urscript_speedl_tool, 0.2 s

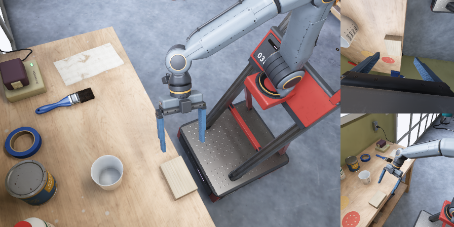R 122 800 343, 14 78 -61, 94 8 32, 125. Camera 935, 9 87 49, 100 -10 0

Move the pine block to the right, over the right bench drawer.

speedl(in_tool([-0.054, -0.093, 0.184, -0.32, 0.62, -0.14]), a=5)
rq_move(6)
